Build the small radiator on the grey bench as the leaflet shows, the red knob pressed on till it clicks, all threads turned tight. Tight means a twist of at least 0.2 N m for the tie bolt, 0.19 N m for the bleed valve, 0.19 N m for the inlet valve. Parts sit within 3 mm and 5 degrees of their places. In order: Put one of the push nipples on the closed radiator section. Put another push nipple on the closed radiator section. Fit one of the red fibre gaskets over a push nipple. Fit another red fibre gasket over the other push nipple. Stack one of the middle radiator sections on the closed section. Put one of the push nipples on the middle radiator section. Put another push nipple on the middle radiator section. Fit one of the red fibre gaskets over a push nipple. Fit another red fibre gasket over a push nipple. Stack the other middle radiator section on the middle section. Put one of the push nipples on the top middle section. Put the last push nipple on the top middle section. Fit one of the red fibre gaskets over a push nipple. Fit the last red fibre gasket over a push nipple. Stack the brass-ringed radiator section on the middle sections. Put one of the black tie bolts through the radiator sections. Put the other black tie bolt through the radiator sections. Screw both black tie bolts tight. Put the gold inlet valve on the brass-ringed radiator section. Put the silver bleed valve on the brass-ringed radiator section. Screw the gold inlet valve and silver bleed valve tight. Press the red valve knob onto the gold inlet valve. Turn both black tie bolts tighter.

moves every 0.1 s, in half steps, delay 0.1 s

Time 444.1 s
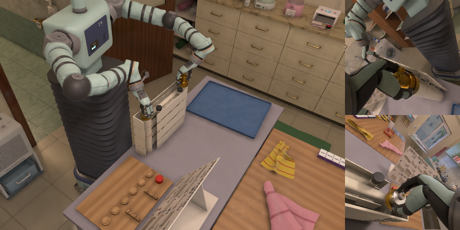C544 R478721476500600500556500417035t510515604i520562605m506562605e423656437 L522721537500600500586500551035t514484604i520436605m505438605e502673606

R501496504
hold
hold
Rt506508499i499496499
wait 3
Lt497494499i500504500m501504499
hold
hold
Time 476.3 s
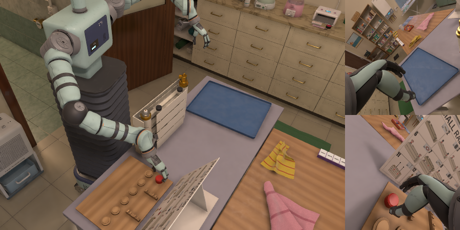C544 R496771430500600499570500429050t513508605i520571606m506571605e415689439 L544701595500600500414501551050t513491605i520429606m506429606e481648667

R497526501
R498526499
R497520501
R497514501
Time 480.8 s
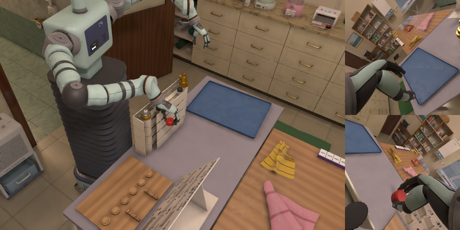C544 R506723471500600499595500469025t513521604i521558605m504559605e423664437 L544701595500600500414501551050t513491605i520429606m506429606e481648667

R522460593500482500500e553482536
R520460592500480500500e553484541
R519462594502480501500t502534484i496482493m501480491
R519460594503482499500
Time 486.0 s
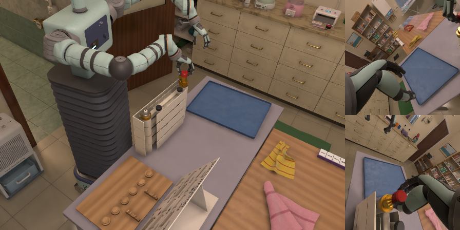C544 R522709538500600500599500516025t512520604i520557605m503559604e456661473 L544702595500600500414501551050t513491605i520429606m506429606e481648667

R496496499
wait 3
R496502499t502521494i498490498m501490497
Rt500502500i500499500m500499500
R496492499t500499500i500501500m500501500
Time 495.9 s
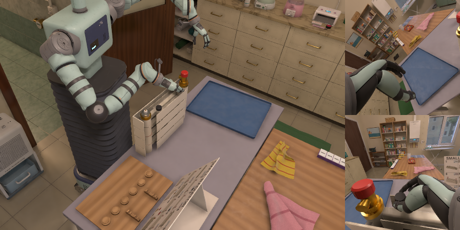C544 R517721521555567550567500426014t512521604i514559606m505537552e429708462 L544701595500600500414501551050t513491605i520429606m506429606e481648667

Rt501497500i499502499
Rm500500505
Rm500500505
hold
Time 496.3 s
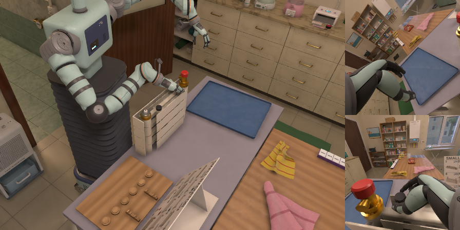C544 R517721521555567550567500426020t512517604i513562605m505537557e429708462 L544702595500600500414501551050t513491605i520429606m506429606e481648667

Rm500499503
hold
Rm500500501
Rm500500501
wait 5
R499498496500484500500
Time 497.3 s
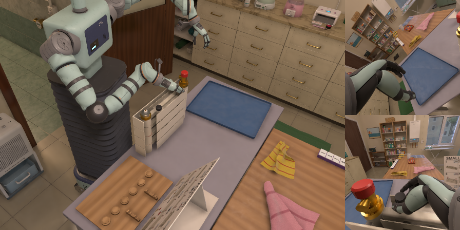C544 R517721521555567550567500426019t512517604i513562605m505536562e429708462 L544702595500600500414501551050t513491605i520429606m506429606e481648667

R500498494500468500500
R500498494500462500500
R499496496500462500500
R499496496500462500500
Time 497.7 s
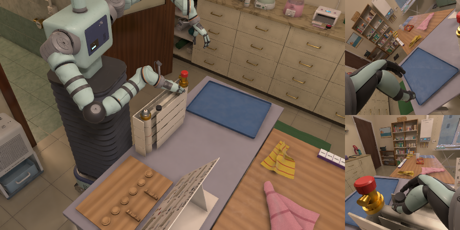C544 R517721521544567559580500440019t512517604i513562605m505536562e427703455 L544702595500600500414501551050t513491605i520429606m506429606e481648667

R499496497500464500500e505448468
R499496497502478501500
hold
hold
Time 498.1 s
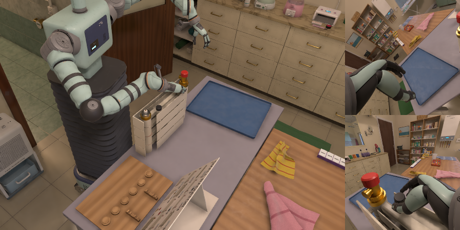C544 R517721521529567568592500461019t512517604i513562605m505536562e428694449 L544702595500600500414501551050t513491605i520429606m506429606e481648667

Rt500502500i500498500
Rt500504500i500493500
Rt500504500i500491500
Rt500504500i500496500
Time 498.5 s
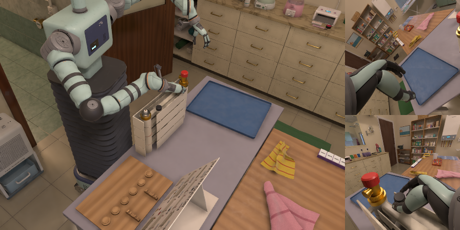C544 R517721521528567568592501461015t512519604i513559605m505536562e428693449 L544701595500600500414501551050t513491605i520429606m506429606e481648667

Rt500503500i500501500
Rt501508498i501491497m500500499
Rt502518495i503480494m500500497
Rt503526490i505473489
R497496501501502498500i504474489m500500497
R496496501500516500500t503526490i505474489m500500497
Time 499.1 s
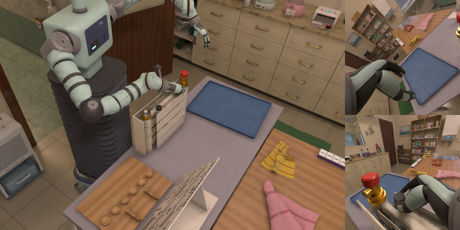C544 R517721521529567568592501461011t512522604i512555605m505537560e428693449 L544702595500600500414501551050t513491605i520429606m506429606e481648667

R494496500500530500500
R494496500498536499500t503523492i503476490m500500497
R495498502498538499500t504526490i504473488
R496498501501540498500i504473488m500500497
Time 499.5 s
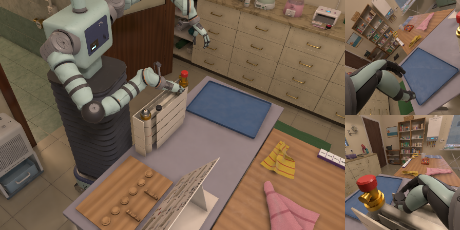C544 R517721521543568560581501442010t511523604i515556605m505537557e427700454 L544701595500600500414501551050t513491605i520429606m506429606e481648667

R496496501501536498500t506525491
R496494499499522497500m500500498
hold
R494496494500502500500
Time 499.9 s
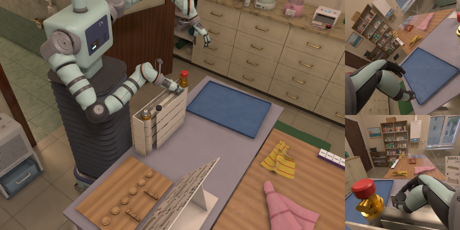C544 R517721521554567550568500426009t510524604i514555605m505537554e428708462 L545702596500600499414500551050t513491605i520429606m506429606e481648667

Rt507525490m500501499
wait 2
R496496499500500500500
hold
R495496496
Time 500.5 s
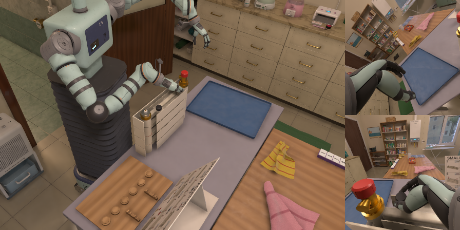C544 R517721522554567550568501426010t511524603i514555605m505538553e428709462 L544702595500600500414501551050t513491605i520429606m506429606e481648667

Rt508525491
R496496499
hold
hold
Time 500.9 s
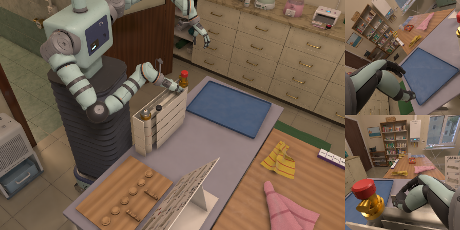C544 R517721522554567550568501426008t515525604i514554605m505538553e429709462 L544702595500600500414501551050t513491605i520429606m506429606e481648667

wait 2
Rt501512496i501487496
Rt499500500i500499500
Rt500499500i500501500
Rt500499500i500501500
Rt500498500i500501500
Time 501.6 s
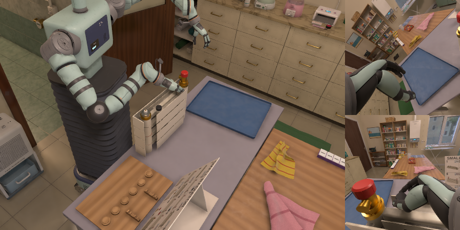C544 R517721522554567550567500426011t515523604i514556605m505538553e429709463 L544702595500600500414501551050t513491605i520429606m506429606e481648667

Rt500498500i500501500
Rt499494500i500505500m500499503
Rt498495500i499506499m500499506
Rm500498506
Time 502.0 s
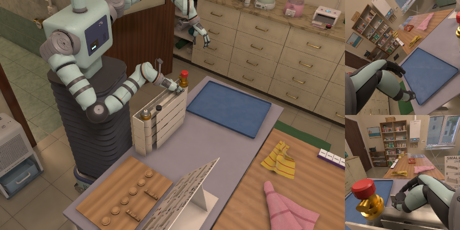C544 R517721521554567550568501426015t515521604i513559606m505537553e429709463 L544701595500600500414501551050t513491605i520429606m506429606e481648667

Ri499501500m500500505
Rm500500504
Rt499500500
Ri500499500
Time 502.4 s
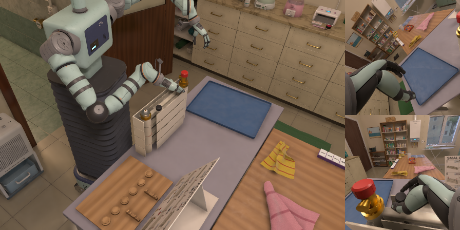C544 R517721521554567550568501426020t513517604i512563605m505536560e429709463 L544702595500600500414501551050t513491605i520429606m506429606e481648667

hold
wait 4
R498498495501484498500
R496496492501468498500
R496496492500464500500
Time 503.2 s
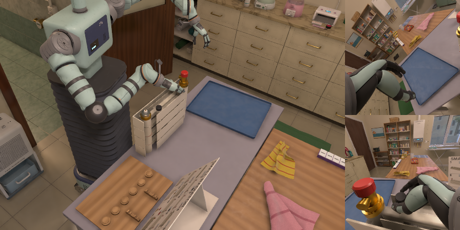C544 R517721521550567555574500432019t513517604i512562605m505536562e428707460 L544702595500600500414501551050t513491605i520429606m506429606e481648667

R500498494500462500500
R501496496500462500500
R499496497500466500500
R499496497500478500500
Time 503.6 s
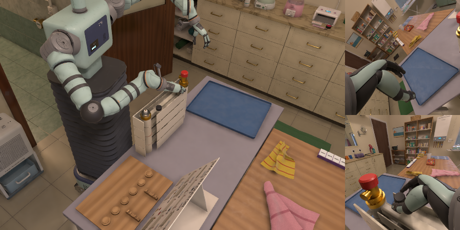C544 R517721521533567566590500456019t513517604i512562605m505536562e427698452 L544701595500600500414501551050t513491605i520429606m506429606e481648667

hold
hold
Rt500502500i500497500
Rt500504500i500495500
Rt500504500
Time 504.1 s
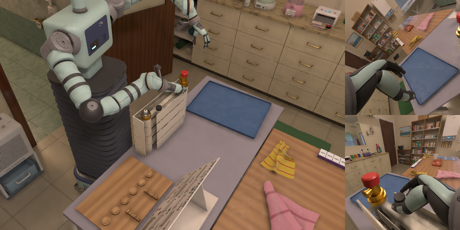C544 R517721521529567568592500461019t513517604i512562605m505536562e427695450 L544702595500600500414501551050t513491605i520429606m506429606e481648667

Rt500504500i500495500
Rt500504500i500495500
Rt500504499i501495499
Rt501514496i502485495m500500498
Rt502524491i504476490m500500497
R496498499500502500500t502526490i504475489
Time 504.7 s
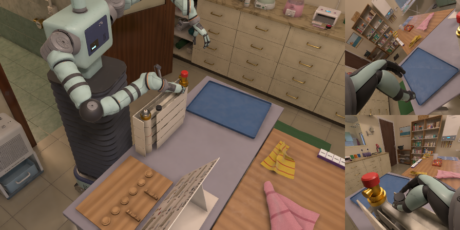C544 R517721521529567568592500461012t513521604i513556605m506536561e427695450 L544702595500600500414501551050t513491605i520429606m506429606e481648667

R494498500500516500500t503527490i505474489m500500497e501514509
R494498500500530500500m500500497
R494496500500536500500t502523492i502476491
R493496502500538500500t504526490i504474489m500500497
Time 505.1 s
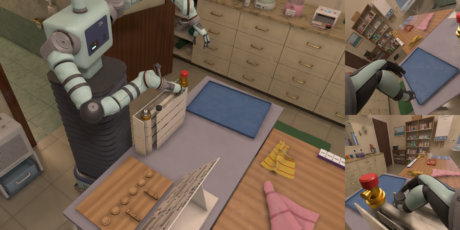C544 R517721521536567565587500451010t512523604i513556605m506536558e427698452 L544702595500600500414501551050t513491605i520429606m506429606e481648667

R496498501501540498500i504473488
R497496501501536498500m500500497
R496498499498524499500m500501498
R495498496
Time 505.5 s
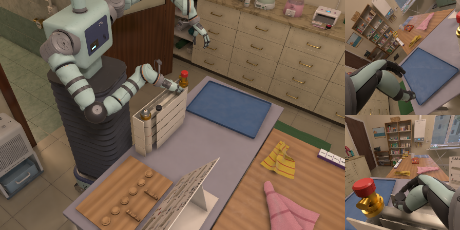C544 R517721521553567552570501429010t511524604i513555605m506536555e428708461 L544702595500600500414501551050t513491605i520429606m506429606e481648667

hold
Rt507525490m500501499
hold
hold
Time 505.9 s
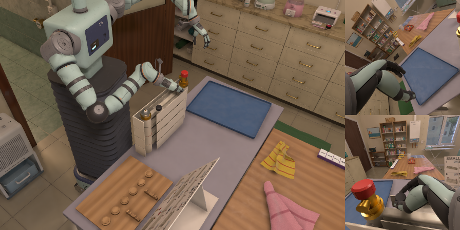C544 R517721521555567550567500426010t511523604i513555605m506537553e428709462 L544702595500600500414501551050t513491605i520429606m506429606e481648667

R496496499500500500500
hold
hold
hold
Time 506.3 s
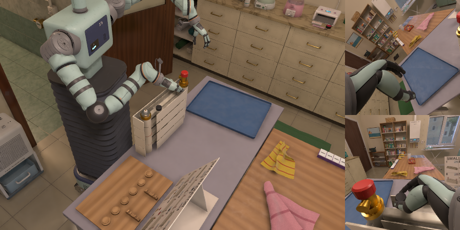C544 R517721521555567550567500426010t511524604i512555605m506538552e429709463 L544702595500600500414501551050t513491605i520429606m506429606e481648667

R496496499
Rt508525490i505474489
hold
hold
hold
R496496499
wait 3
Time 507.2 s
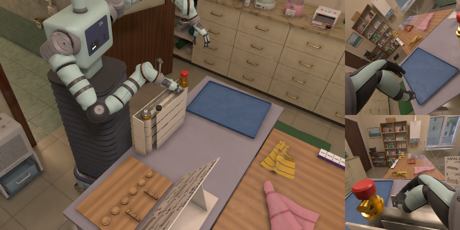C544 R517721522555567550567500426009t515525604i513555605m506538552e429709463 L544702595500600500414501551050t513491605i520429606m506429606e481648667

hold
Rt502516495i503483494
Rt500504499i500496499
Rt500499500i500501500
Rt500499500i500501500
Rt500498500i500501500
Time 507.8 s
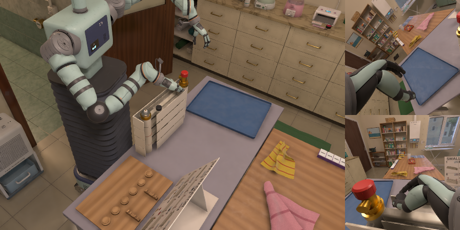C544 R517721522555567550567500426012t516523604i512556605m506538552e429709463 L544702595500600500414501551050t513491605i520429606m506429606e481648667

Rt500498500i500501500
Rt499495500i500504500m500499502
Rt498495500i500504499m500499505
Ri500504500
Ri500502500m500500505
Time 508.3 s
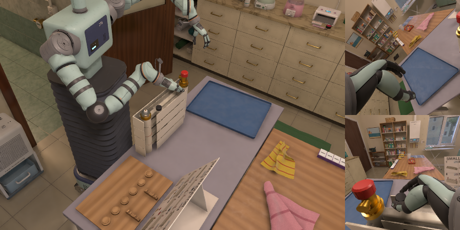C544 R517721521555567550567500426017t515519604i512560605m506537554e429709463 L544701595500600500414501551050t513491605i520429606m506429606e481648667

Rm500500505
Rt499500501i500499500m500500505
hold
hold
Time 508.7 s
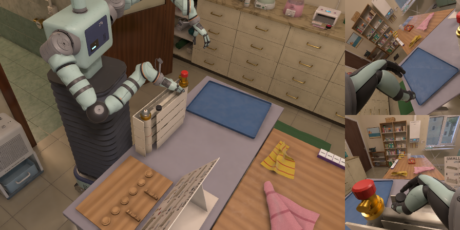C544 R517721521555567550567500426020t514517604i512562605m506537561e429709463 L544702595500600500414501551050t513491605i520429606m506429606e481648667

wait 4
Lt500503500i499497500m500504498
Lt500508500i497491500m499516491
Lt500514500i495486500m499531473
Lt500516499i494485498m500529466
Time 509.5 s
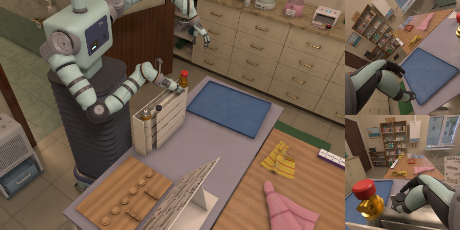C544 R517721521555567550567500426019t513517605i512562605m506537562e429709463 L544702595500600500414501551051t513494605i519426606m505435603e481648667

Lt500512498m501517467
hold
Lm500501492
Lm500501497
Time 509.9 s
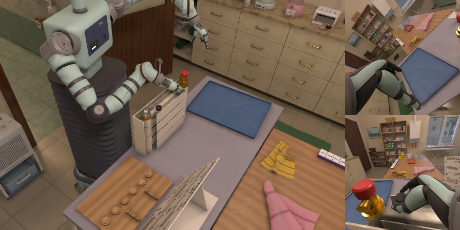C544 R517721521555567550567500426019t513517605i512562605m506537562e429709463 L544702595500600500414501551059t513509604i513413605m505463565e481648667

hold
Lm500500499
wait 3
R495488496t499499500i500501500 L481480463495500502500t500495501i500502500
R494480494t499497500i500503500 L464468429489498507500t500488502i500507501
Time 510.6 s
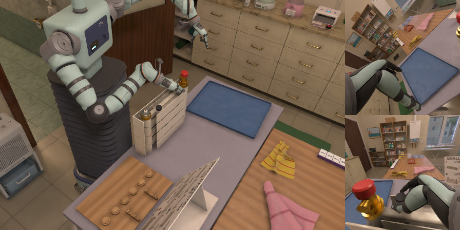C544 R517720521555567550567500426019t513517605i512562605m506537562e429709463 L544701594500600499414501551060t513510603i513413605m505463562e481648667

R496472494 L455478412482498508500t500483501i500512500
R495466490500498500500t500498500 L454494405479498511500t500486501i500509500
R484474456490492505500 L454500405479498511500t500489500
R470486419481486510500e467452426 L453504406480498510500t500493500i500506499
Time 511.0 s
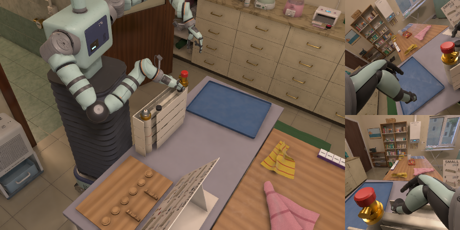C544 R516715519553568550568499427023t512515605i512564605m506537562e429707462 L534698574493599486413501549037t513494605i513426606m505463562e486649661

R463490404479482511500e454440415 L451504406482496508500t500494500i500509500
R461490401478480513500 L450504403482496508500i500510500
R463490402478480513500 L452504404482498508500t500497500i500504500
R465490402476482513500 L453504406482498508500t500497500i500503500
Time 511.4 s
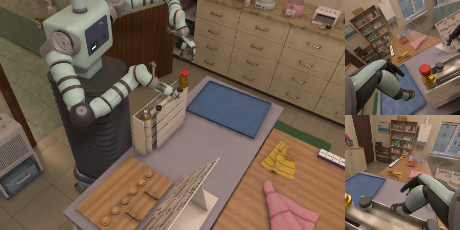C544 R508713497540581544578495438023t513515605i512564605m506537562e420696445 L524700553486595472412501547027t513488605i513435606m505463562e494653651

R464490404476482513500 L454504409482498508500t500501500
R464490404478482513500 L454506409480498508500t500496499i500507499m500500499
R464492404478482513500 L454506409480498508500t500499500i500501500m500501500
R464492406476482513500 L454506409482498508500t500498500m500500501e518532426
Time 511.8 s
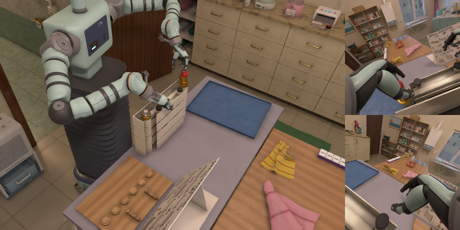C544 R500712475526591533587493450023t513515605i512564605m506537562e406682433 L513701531481589459411501545022t513486604i513439605m505463562e500660637

R464492406476482513500 L454506409482496508500m500500501
R464492406476480513500 L452506408480496508500
R466490407476480513500 L454506409480498510500
R466492407476482513500 L455510412479498511500
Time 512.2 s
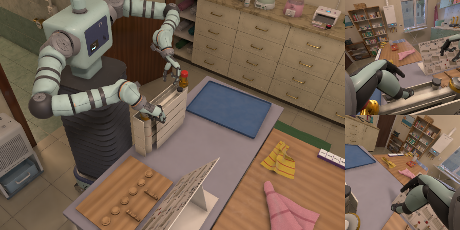C544 R491711453513597519593494465023t513515605i512564605m506537562e394671429 L503703509476581447410501543022t513485605i513437606m505464563e503668619

R466492407476482513500 L457522414480496510500
R464492411478482513500 L459534419480496508500
R469492421481486510500 L470548442483498507500e475562453
R474494435487490508500 L482554468488498504500
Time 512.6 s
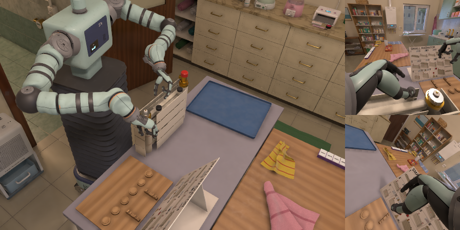C544 R483711432502600504598499478023t513515605i512564605m506537562e387663428 L494709490471570435409500541022t513485605i513437606m505464563e500681602

R484496467 L491536490493498502500
hold
R499496504498500499500
L501498504
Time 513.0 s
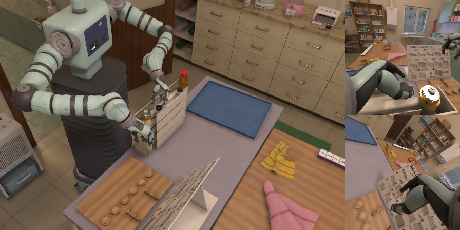C544 R481710425500600500598500482023t513515605i512564605m506537562e384661428 L492715487470567432408500540022t513485605i513437606m505464563e496689599

R499496504
hold
hold
R500496506
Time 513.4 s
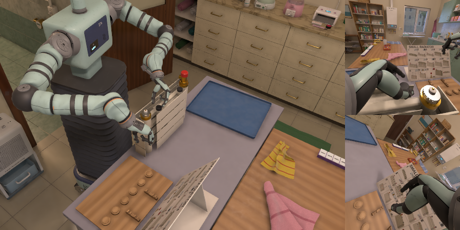C544 R481710425500600500598500482023t513515605i512564605m506537562e384661428 L492716487471567432408500540022t513485605i513437606m505464563e496689599

hold
hold
hold
hold
L503508503
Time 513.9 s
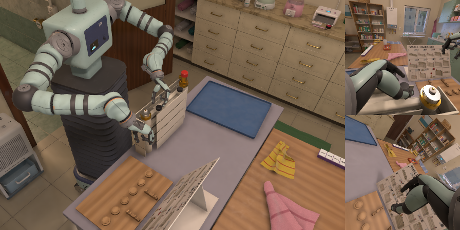C544 R481710425500600500598500482023t513515605i512564605m506537562e384661428 L492716487471567432408500540022t513485605i513437606m505464563e496689599

L507518505
L505518504
L501514503
L499510504
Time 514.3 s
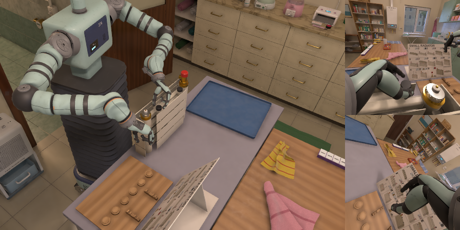C544 R481710425500600500598500482023t513515605i512564605m506537562e384661428 L493719487471567432408500540022t513485605i513437606m505464563e496691600

R499496504 L499506504
hold
hold
hold
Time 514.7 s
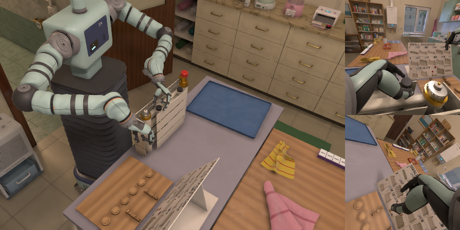C544 R481710425500600500598500482023t513515605i512564605m506537562e384661428 L493721487471567432408500540021t513484605i513437606m505464563e495692600

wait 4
Lt500498500i500501500
hold
Lt500494500i500506500
hold
Lt500495500i500506500
Lt500499500i500502500
L499498504t500493498i500508498m500500499
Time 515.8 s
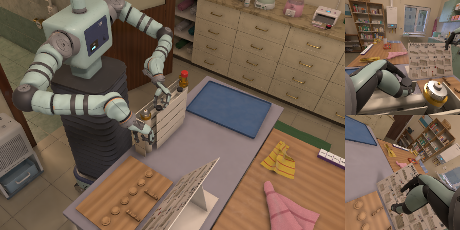C544 R481710425500600500598500482023t513515605i512564605m506537562e384661428 L493721487471567432408500540015t513480605i513443606m505464563e495692600

Lt501482495i502517494m500500497
Lt503473490i504526489
Lt502473490i504525489m500500497
L499496504500510500500t502472489i504526489m500500497
L501496503500524500500i505526489
L502496501500534500500m500500497
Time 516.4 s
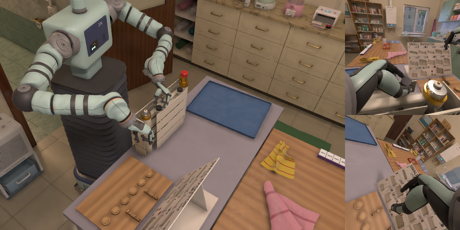C544 R481710425500600500598500482023t513515605i512564605m506537562e384661428 L493721487469567433410500543012t514478604i514445605m505463559e496691601

L502496501500538500500e524426492
L501498503499536502500
L499496502499532502500m500500498
L491498501502530501500e504370442
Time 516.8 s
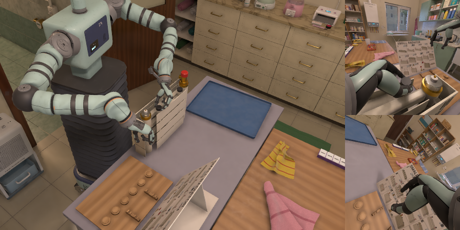C544 R481710425500600500598500482023t513515605i512564605m506537562e384661428 L493721487452567444424500565011t515478604i512445605m505463556e500678599

L499496504500520500500
L506494506t500475490i505528488m500499498
L504494508501500498500
hold
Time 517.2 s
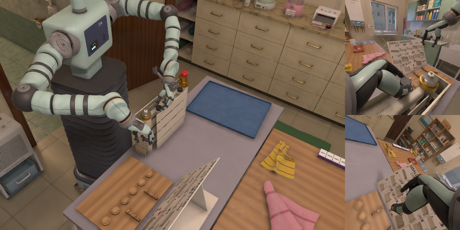C544 R480710425500600500598500482023t513515605i512564605m506537562e384661428 L493721486444567451434500575011t515478604i513446605m505463554e500657590

hold
hold
hold
L498496506
